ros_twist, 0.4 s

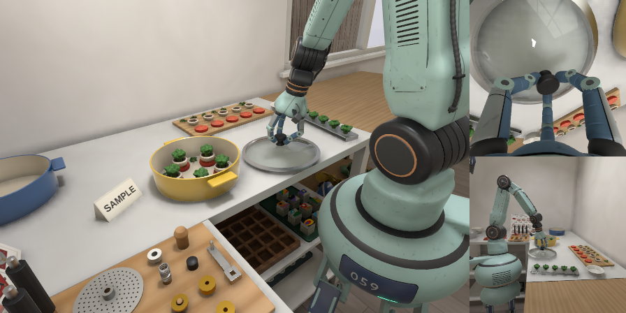R -181 -336 59, 2 -25 -97, 6 -97 25, 28, tips 0 -21 146, 20 11 145, -20 11 145. Base. Camera 481 -28 395, -71 -52 -48, -57 82 -4

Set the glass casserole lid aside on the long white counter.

twist: {linear: {x: -0.002, y: -0.004, z: -0.012}, angular: {x: 0.03, y: 0.00, z: 0.00}}
gripper: {position: 0.031}
thumb: {thumb_x: 0.000, thumb_y: -0.055, thumb_z: 0.028}
index: {index_x: 0.091, index_y: 0.038, index_z: 0.054}
middle: {middle_x: -0.093, middle_y: 0.033, middle_z: 0.055}
cmd_vel: {linear: {x: 0.000, y: 0.000}, angular: {z: 0.000}}
